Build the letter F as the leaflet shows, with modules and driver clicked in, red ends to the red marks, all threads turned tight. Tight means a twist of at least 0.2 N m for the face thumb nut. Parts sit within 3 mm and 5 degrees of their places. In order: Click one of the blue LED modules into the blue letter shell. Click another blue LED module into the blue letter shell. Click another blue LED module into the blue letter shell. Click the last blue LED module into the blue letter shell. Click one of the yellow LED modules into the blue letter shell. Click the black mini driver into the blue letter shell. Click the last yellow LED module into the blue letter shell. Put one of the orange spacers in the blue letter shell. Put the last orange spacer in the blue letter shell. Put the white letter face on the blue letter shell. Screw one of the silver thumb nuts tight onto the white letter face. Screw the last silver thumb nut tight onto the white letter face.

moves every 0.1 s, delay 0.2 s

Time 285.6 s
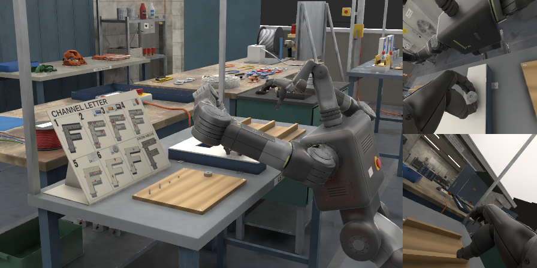C515 R575600789458576549450435558086t515496624i521598625m504597625r487598622l473594607e671617780 L531628684500600499401500486027t514476624i524436626m506433626r490457556l478458551e508587611

L500499498501440500500t501499500l501500503
L501499498501442500500t501498500r500501506l501501505e524471461
L501499498501447500500t501492499i500504500m500503500r500500503l500500502
L501498499500451500500t501487497i500508499m500506498r500499499l500500499e533457485
L500498499500453500500t501486496i500508499m500506498r500500497l501500497
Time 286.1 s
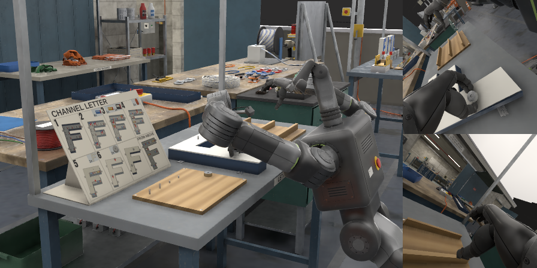C515 R575600789458576549450436558086t515496624i521598625m504597625r487598622l473594607e672616780 L531628684500600499472499404030t515474624i523427625m506430625r490460565l479461559e517577584

L501498499500456501500t501505501i501500501m500498501r500500502l501500501
L501498500500458501500t502507501r500500502l500500502e528466511
L501499500500459501500t502508501i500497501r500500502l500500502e514480517
L500500499500455500500t501503500i500499500r500500501l500500501e507485525
L500499499500450500500t500499500e504487535
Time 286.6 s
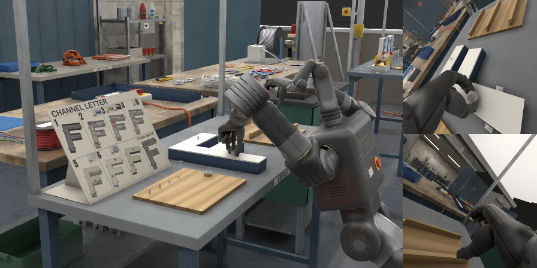C515 R576600789458576549450435558086t515496624i521598625m504597625r487598622l473594607e671617780 L531628683500600499548499412031t515477624i524431625m506431625r490460565l478461559e532558586

L500499499500445500500e496494546
L500499500500440501500e487504557
L500499499500438501500e480516562
L501500498500438500500e486517561
L501500498500437499500
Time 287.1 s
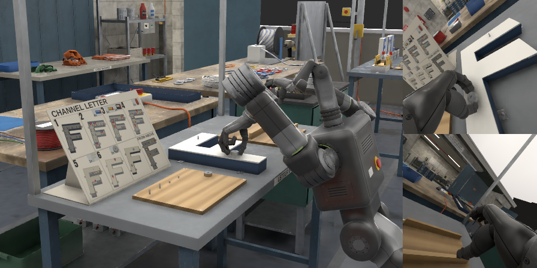C515 R575600789458576549450436558086t515496624i521598625m504597625r487598622l473594607e671617780 L530628684500600500600500491030t515476624i524430625m506431625r490460566l478461559e528558610

L502499498499437500500e517495546
L502500498499437500500
L501499499500438500500e513500532
L500499499500453499500
L500499499500478500500
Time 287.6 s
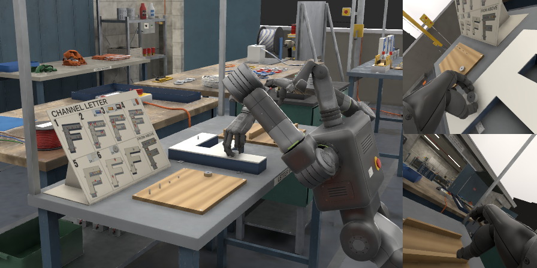C515 R575600789458576549450436558086t515496624i521598625m504597625r487598622l473594607e671617780 L531628683500600500551500586030t515476624i524430625m506431625r490460566l478461559e533559632

L501499498500495500500
L501499499
hold
Lt500497500i500503500m500503500
L500499499500502500500t500495500i500504500m500505500
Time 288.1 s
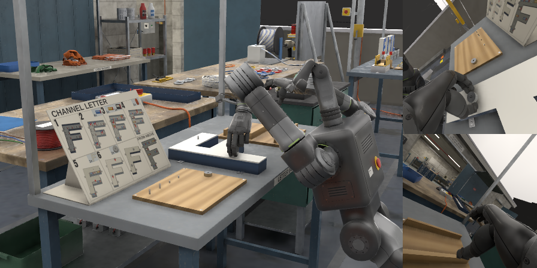C515 R575600789458576549450435558086t515496624i521598625m504597625r487598622l473594607e672617780 L531628683500600500533500594030t515476624i524430625m506431625r490460566l478461559e533559634

L500499498500503500500i500505500m500505500
L500499498500503500500t500496500i500505500m500505500
L500499498501504500500t500501500i500505500m500505500
L501500498501505500500i500505500m501500500
L501500499500506500500t500496499i499501500m500502499
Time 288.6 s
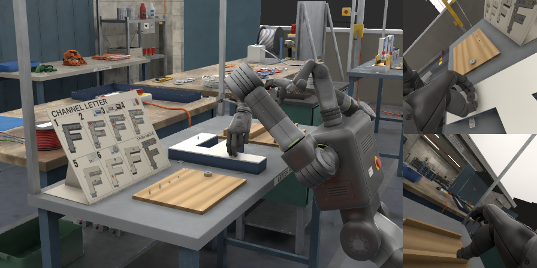C515 R575600789458576549450436558086t515496624i521598625m504597625r487598622l473594607e672617780 L531628684500600500537500593022t515473625i524436625m506436626r490460566l478461559e533559634

L500499500500512500500t500488497i499502499m500504498r500500498l500500499
L500499499500522500500t501486497i499504498m500505498r500500497l501500497
L500499498500539500500t500488497m500506498r500500497
L500499498500553500500r500500497l501499497e492498473
L500499498501560500500r500500497
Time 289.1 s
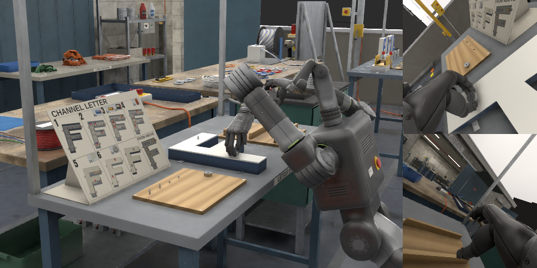C515 R575600789458576549450436558086t515496624i521598625m504597625r487598622l473594607e672617780 L531628683500600500567500574020t516472624i524437625m506437625r490460563l479461557e532559629

L500499499501562500500t500487497i499506499m500506498r500500497l500500498
L500499499500563500500t500485496i499506498m500507497r500500497l500500498
L500499499500562500500t500484496i499507498l500500498e468534450
L500499499500562500500r500499497l500499498
L500499499500561500500l500499498
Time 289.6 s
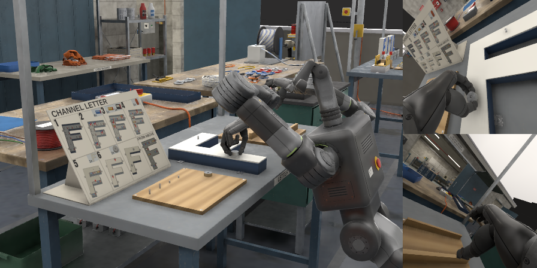C515 R575600789458576549450435558086t515496624i521598625m504597625r487598622l473594607e671617780 L531628684500600500597499474019t516472624i524438625m507437625r490460559l479460553e520566607

L500499498501558500500t500484495e484541454
L500499499501554500500
L499499499500552499500r500499499l500499499
L499499499500550499500e485542490
L499499499500551499500e484546503
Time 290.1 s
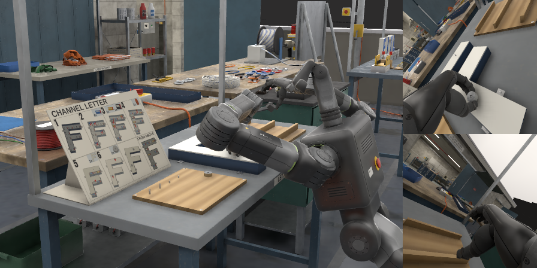C515 R575600789458576549450436558086t515496624i521598625m504597625r487598622l473594607e671617780 L531628684499600500538500408019t516471624i524437625m507437625r490459557l478459551e512583588

L500499499500552499500
L500499499500554499500
L500499499500557499500
L500499499500561499500e491516545
L500499499499563499500
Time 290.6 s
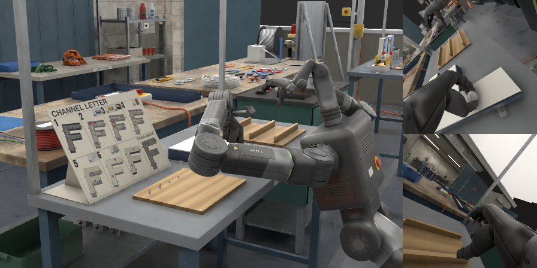C515 R575600789458576549450436558086t515496624i521598625m504597625r487598622l473594607e672616780 L531628684499600500440499420019t517471624i524436626m507437625r490458556l478458551e504605594

L501499499499563499500
L501499499499564499500t498486496i498509497m499509496r499499500e502504561
L501500499499563500500e507489555
L501499499499558500500e512467541
L501499499499553501500e520440527
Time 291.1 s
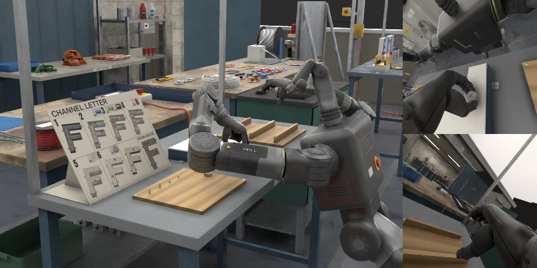C515 R575600789458576549450436558086t515496624i521598625m504597625r487598622l473594607e671617780 L531628684500600501402500518019t516470624i523436625m506437625r490457556l478458551e504607620

L500499498499542500500e523437518
L500499498498524500500
L500499499499508500500t498487496i500507498m500507497e507486506
Lt498489497i500506498m500506498
Lt498488497i499507498m500507498
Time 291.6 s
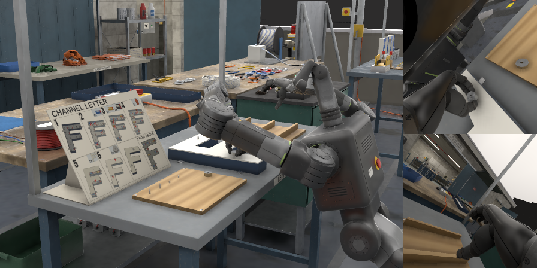C515 R575600789458576549450436558086t515496624i521598625m504597625r487598622l473594607e671617780 L531628684500600500428500570019t516470624i524437625m506437625r490457556l478458551e511587628

Lt499487496i499508498m500508497
Lt499489497i499506498m500507497
L500499499500499500500t500496499i500502499m500502499
L500499499500496500500t500501500i500499500m500499500
L501499499500486500500i500499500m500499500
L501499499500474500500t500502500i500498500m500498500e497498484
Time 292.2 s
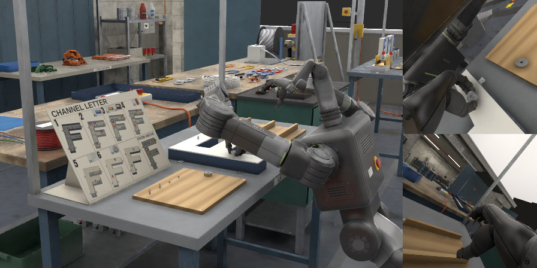C515 R575600789458576549450436558086t515496624i521598625m504597625r487598622l473594607e671617780 L531628684500600500427500568021t515471624i525436625m506435625r490457556l478458551e511586628

L500499499500458500500t500502500i500498500m500498500
L500499498500445500500t501504500i500497500m500496500
L500499498500439500500e490510449
L500499498500438500500t500502500m500497500
L500499499501437500500
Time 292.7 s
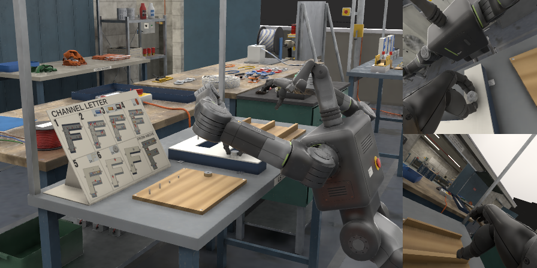C515 R575600789458576549450436558086t515496624i521598625m504597625r487598622l473594607e672617780 L531628684500600499400500498029t515476624i525432625m506431625r490457556l478458551e508587611

L500499499501438500500t500499500e511489445
L500499499501441500500
L500499499501443500500m499500500e524471463
L501499499501446500500m499501500
L501499498500451500500m500501500
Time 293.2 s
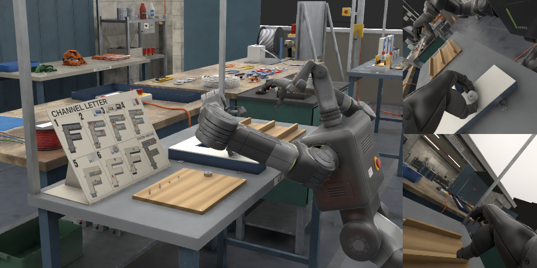C515 R575600789458576549450436558086t515496624i521598625m504597625r487598622l473594607e672617780 L530628684500600499456499410029t515475624i525432625m506430625r490457556l478458551e514580586

L501499499500454500500i499499500m501500500r500502503l500501501e537454497
L501499499500457501500t500501500e538454506
L501499499500460501500l500501501e526468511
L501499499500460500500r500500502l501500501e513481516
L500499499500456500500r500500502l501502502e508485524
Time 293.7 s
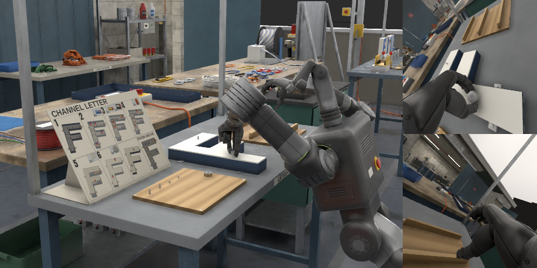C515 R575600789458576549450436558086t515496624i521598625m504597625r487598622l473594607e671617780 L531628683500600499534499406030t515476624i524431625m506430625r490459559l478459552e531560584

L500499499500451500500l501502503e504487533
L500499499501446500500r500500502e496494544
L500499499501441500500e487504554
L501500499500438500500r500500502l500499503e480515562
L501500499499438500500r500500502e484518562
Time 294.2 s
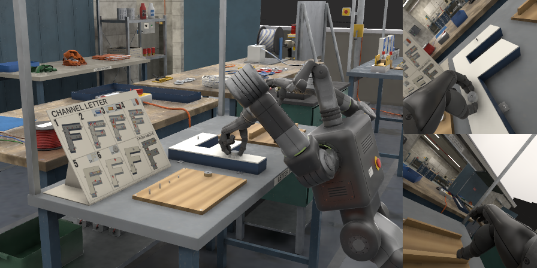C515 R575600789458576549450436558086t515496624i521598625m504597625r487598622l473594607e671617780 L530628683500600500595500468030t515476624i524431625m506430625r490459562l478461555e530556603

L501500499499438499500r500500502l500499503
L502499499500438499500r500500502e516496546
L502499498500438500500r500500502l501500501
L501499498499437500500e514499533
L500500499499451500500l501501501
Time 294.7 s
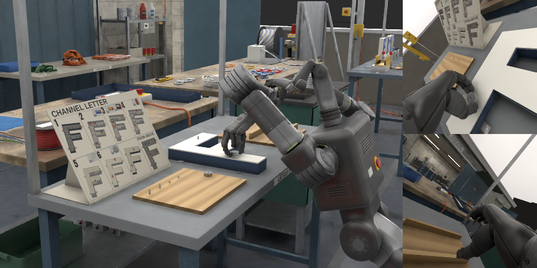C515 R575600789458576549450436558086t515496624i521598625m504597625r487598622l473594607e671617780 L531628683500600500571500571031t515476624i524431625m506430625r490459565l478460559e531558628

L500499499500475500500
hold
hold
hold
L501500500500501500500t500498500i500502500m500502500
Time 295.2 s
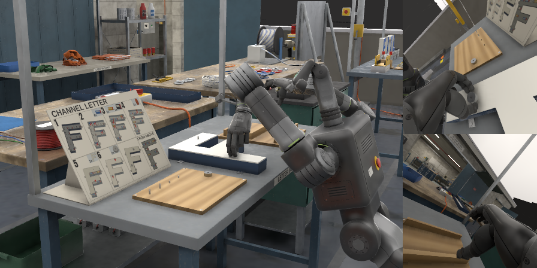C515 R575600789458576549450436558086t515496624i521598625m504597625r487598622l473594607e671617780 L531628683500600500533500594031t515476624i524431625m506430625r490459566l479461560e533559634

L500500500500503500500t500496500i500504500m500505500
L500499499500504500500t500496500i500504500
L500499498500504500500t500496500i500504500m500505500
L501499498501504500500t500501500i500504500m500505500
L501499498501506500500i500504500m500500499
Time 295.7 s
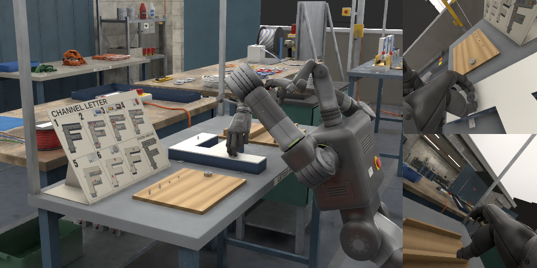C515 R575600789458576549450436558086t515496624i521598625m504597625r487598622l473594607e671617780 L531628684500600499537500593023t515473624i524435625m506435625r490459566l479461560e533559634

L500499499500512500500t500498500i499500500m500501500
L500499499500520500500t500491498i499502499m500503499r500500499l500500499
L500500499500537500500t500487497i499504498m500506498r500500497l500500497
L500500498500552500500l501500497e491499474
L500499498500560500500i500505499r500500497
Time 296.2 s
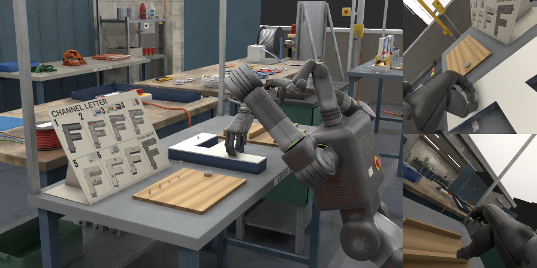C515 R575600789458576549450436558086t515496624i521598625m504597625r487598622l473594607e671617780 L531628684500600500565500576021t516472624i523437625m506437625r490459564l479461558e532558630

L500499498500562500500t499487497m500506498r500500497l501499498e482507457
L500499498501562500500t499486497i499506499l500500498
L500499498501562500500t499484495i499506498m500507497r500500497l500500498e467534449
L500500499500563500500l500500498
L499500499500562500500t498485496i499507498r500499497l500499498
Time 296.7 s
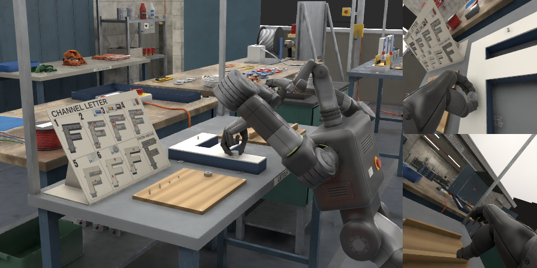C515 R575600789458576549450436558086t515496624i521598625m504597625r487598622l473594607e671617780 L531628684500600500597499477019t517472624i524437625m507437625r490460560l479461555e521565607

L500499499501559500500l500499498
L500499498501554499500e488539462
L499499499500552499500r500499499l500499499
L499499499500550499500e486542487
L499500499501550499500e484547501
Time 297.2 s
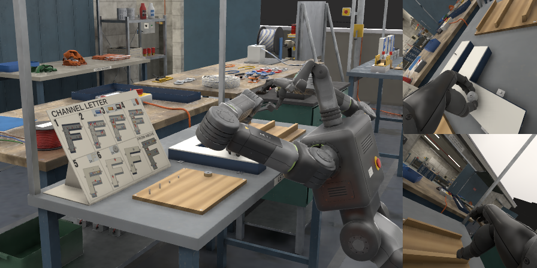C515 R575600789458576549450436558086t515496624i521598625m504597625r487598622l473594607e672617780 L531628684500600499539499408019t517471624i524437625m507437625r490459557l478459552e512583589

L499500499501552499500r500499499l500499499
L499500499500553499500
L499500499500557499500
L500500499500560499500
L500500499499562499500e493513552
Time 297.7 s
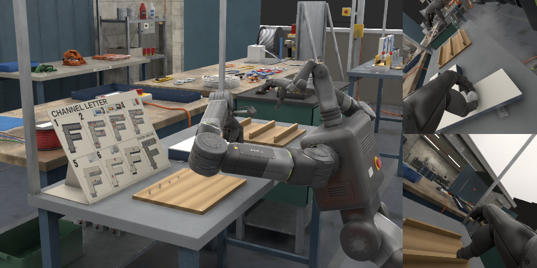C515 R575600789458576549450436558086t515496624i521598625m504597625r487598622l473594607e671617780 L531628684499600500450499413019t517471624i524437625m507437625r490457556l478458551e505602590

Re500500500 L500500499499563499500
L500500499499563499500t497486496m499508497
L500500499499563500500e507493555
L500500499499559500500e511473543
Re500500500 L501500499499553500500e518444528
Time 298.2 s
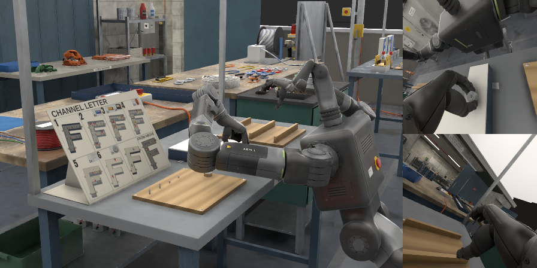C515 R575600789458576549450435558086t515496624i521598625m504597625r487598622l473594607e672617780 L531628684500600501400500505019t516471624i524437625m506437625r490457556l478458551e503608615

L500500499499544500500e523436518
L500499498499525500500e518457511
hold
hold
hold
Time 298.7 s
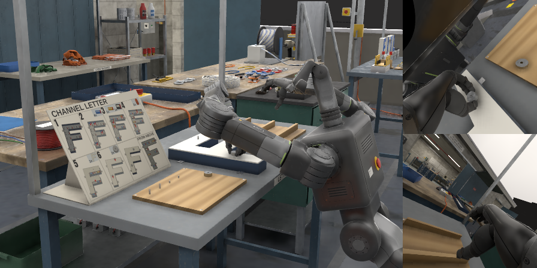C515 R575600789458576549450436558086t515496624i521598625m504597625r487598622l473594607e671617780 L531628684500600500428500570019t516471624i524437625m506437625r490457556l478458551e511586628

L501499499500499500500t498488496
L501500499500496500500t499494499i500503499m500503499
L501500499500486500500t501500500i500499500m500499500
L500500499500474500500t500501500e497499484
L500500499500458500500t501501500i500498500m500498500
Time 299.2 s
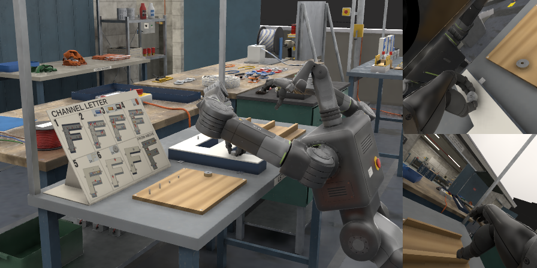C515 R575600789458576549450436558086t515496624i521598625m504597625r487598622l473594607e671617780 L531628684500600500423500563021t515472625i524436625m506436626r490457556l478458551e511586627

L500500499500444500500t501502500i500498500m500498500
L500500498501438500500t501504500i500496500m500496500e490510448
L499500498501437500500t501504500i499496500m500496500
L499500499501437500500i499496500m500496500
L500500500500437500500i500496500e511488447
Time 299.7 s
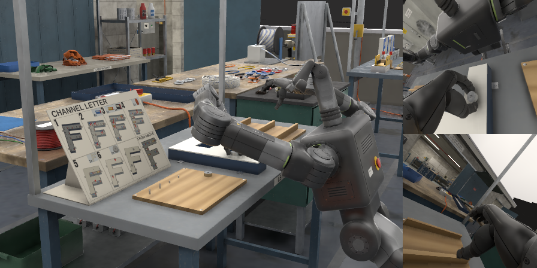C515 R575600789458576549450436558086t515496624i521598625m504597625r487598622l473594607e671617780 L531628684499600500401499487028t515475624i524433625m506432625r490457556l478458551e508587611

L501500499501439500500i500497500
L500499499501442500500t500499500e524471461
L500499499501446500500
L501499499501451500500t500496499m500501500r500502510l501503509e532459485
L501499499501454500500t500491498i500504499m500504499r500502508l501503507
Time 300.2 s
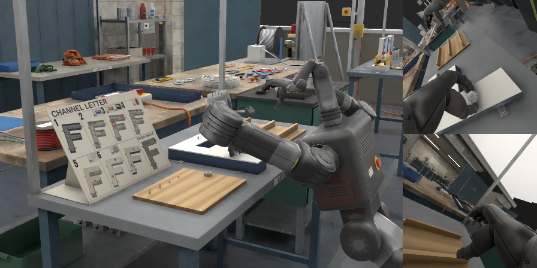C515 R575600789458576549450436558086t515496624i521598625m504597625r487598622l473594607e672616780 L530628684500600499473499404032t515476624i524429625m506429625r490457556l478458551e517576584

L501499498500456500500t501486497i499507499m500507498r500500503l501501502
L501499499500458500500t501487497r500500497e527467512
L501499500500459500500t501506501i500497501m500497501r500500502l500500502e514480517
L500499500500455500500t502508502r500500502l500500502e508485525
L500499500500450500500t502508502i501496501m500495502r500500502l500500502e504487536
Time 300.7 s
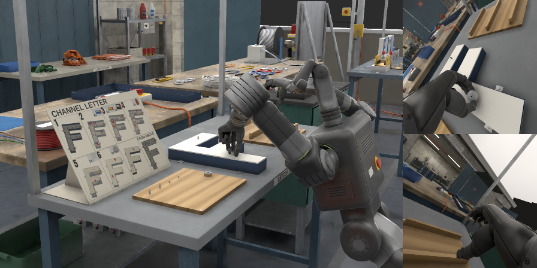C515 R575600789458576549450436558086t515496624i521598625m504597625r487598622l473594607e671617780 L531628683500600500548499412022t513471623i523433625m506434624r490459562l479460556e532558586

L500499500500446500500t501505501m500499501r500500502l500500502e495495546
L501500500500441500500e485505557
L501500499500437500500t501501500i500501500e479516564
L501500499499437500500t501500500e485518563
L501500498499437500500t500499500
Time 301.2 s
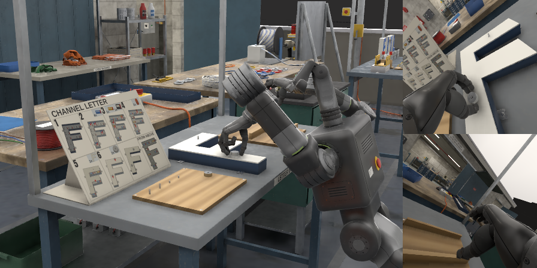C515 R575600789458576549450436558086t515496624i521598625m504597625r487598622l473594607e671617780 L530628684500600501600500491034t515479625i524429626m506431626r490459566l479461560e528557609

L503500498499437499500t500498500e516497548
L503500498499436499500m501500500
L502500499499436499500t501498499m501500499e513501534
L501500499499453499500
L501499499499477500500
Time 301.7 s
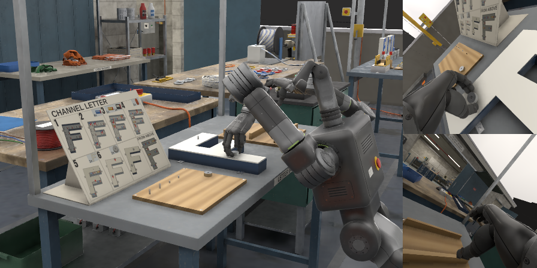C515 R576600789458576549450435558086t515496624i521598625m504597625r487598622l473594607e671617780 L531628683500600501560500580032t515477625i524430626m507431626r490459566l479461560e532558628

Lm499500501
Lt499500501
Lt499500500
hold
Lt500499500i500501500m500501500
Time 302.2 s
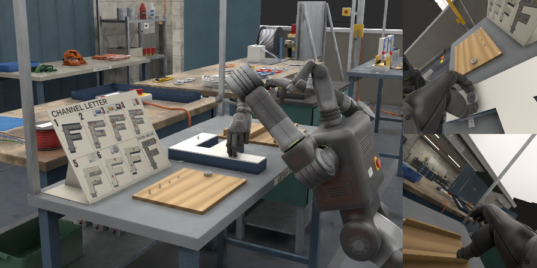C515 R575600789458576549450435558086t515496624i521598625m504597625r487598622l473594607e671617780 L531628683500600499533501595031t515476625i524431626m506431626r490459566l479461560e534559634

L500500499501501500500t500496500i500506500m500506500
L500500499501503500500
L500500499500504500500t500495500i500506500m500506500
L501500499500504500500t500501500i500506500
L501500499500504500500t500501500i500504500m500500499
L501500499500504499500t500493498i499503498m500504498l500500499
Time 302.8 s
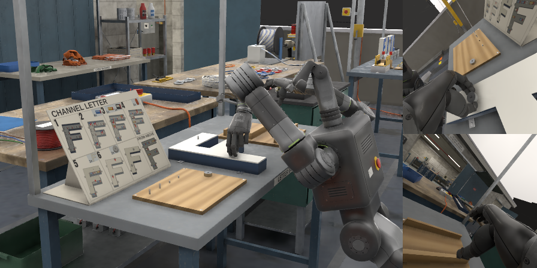C515 R575600789458576549450436558086t515496624i521598625m504597625r487598622l473594607e671617780 L531628683500600500536500593022t515473625i524437626m506436626r490459566l479461560e533559634

L500500499500509499500t501486497i499505498m500506498r500500497l500500497
L500500499501516500500t501482495i498508497m500508497l501500497
L501500498501530500500r500500497
L500500498500547500500t500487497i499507498r499500497l501499498
L500500498500558500500t499485496i499508498l500500498e488500468
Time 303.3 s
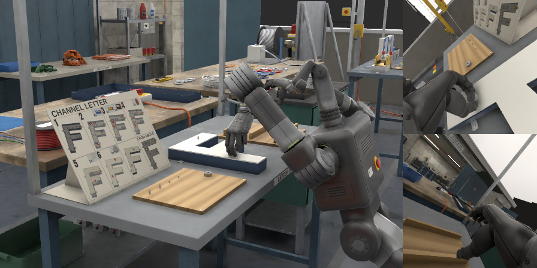C515 R575600789458576549450436558086t515496624i521598625m504597625r487598622l473594607e671617780 L531628684500600500553500585019t516472624i524438625m506437625r491459563l479461557e533559632

L500500498500561500500t499484496r500500497l500500498
L500500499500563500500l500500498e479511453
L500500499500563500500r500499497l500499498e469528450
L500500499501563499500
L500500498501562499500t498484495r500499498l500499498
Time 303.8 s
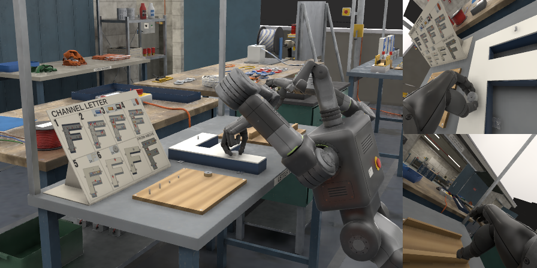C515 R575600789458576549450436558086t515496624i521598625m504597625r487598622l473594607e671617780 L531628684500600499599500485019t517472624i524438626m506438625r490459559l479460553e522564610

L500500498500560500500
L500500499500556500500
L500500499500552499500r499499499l500499499e488538470
L500500499501551499500
L499500499501550499500e485546495
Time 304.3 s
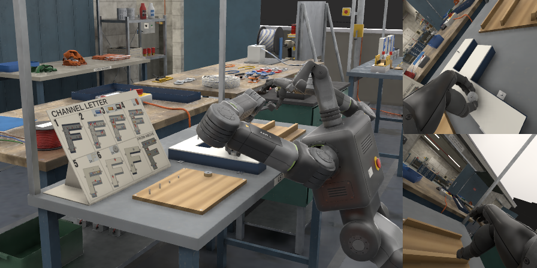C515 R575600789458576549450436558086t515496624i521598625m504597625r487598622l473594607e671617780 L531628684500600499538499407019t516472624i524438626m506438625r490458557l478458551e511585587

L499500498500551499500
L499500498500553499500
L500500499500556500500
L500500499499560499500
L500500499499562499500e492514550
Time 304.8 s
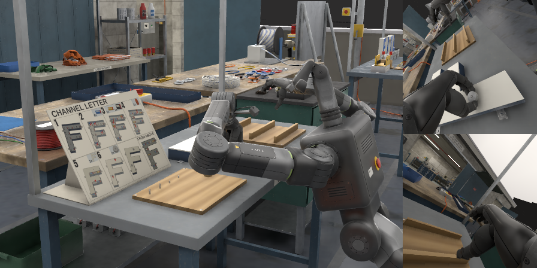C515 R575600789458576549450436558086t515496624i521598625m504597625r487598622l473594607e671617780 L531628684499600500458500409019t516471624i524437626m506438625r490458556l478458551e506601588

L500500499499562499500t497486496
L500500498500563500500
L500500498499563500500e505499558
L500500499499561500500e509482548
Re499501501 L500500499499556501500e515455533
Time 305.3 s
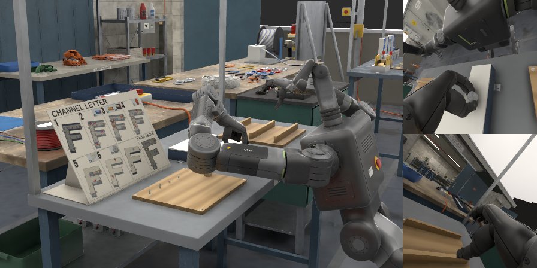C515 R575600789458576549450436558086t515496624i521598625m504597625r487598622l473594607e672616780 L531628684500600501400500496019t515471624i524437626m506437625r490458556l478458551e503608613

L500500499499550501500e523433522
L500500498499533501500e521446513
L499500498499514500500
hold
hold
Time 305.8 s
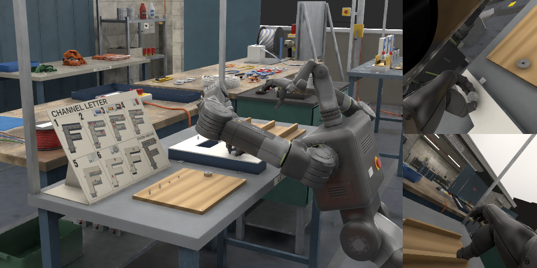C515 R576600789458576549450435558086t515496624i521598625m504597625r487598622l473594607e672617780 L531628684500600500428501570019t515472624i524438626m506437625r490458556l478458551e511587629

hold
L500499499500500500500
Lt501485496i498509497
hold
hold
hold
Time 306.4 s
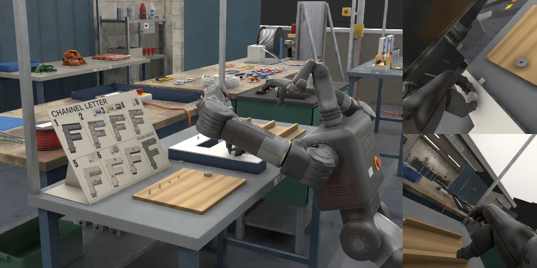C515 R575600789458576549450436558086t515496624i521598625m504597625r487598622l473594607e671617780 L531628683501600500429501570019t514471624i524438626m506437625r490458556l478458551e511587629

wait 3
L500499499500499500500t501488497i499507498m500506498
L500500499500495501500t500496499i500503499m500502499
L500500499500485501500t500501500i500499500m500499500
L500500499501474500500t500501500m500499500e496498483
L500500499501458500500t500502500i499498500m500499500
L500500499500445500500t501502500i499498500m500499500e495496456
L500501499500439500500t501504500i500495500m500496500r500500501l500500501e492506450
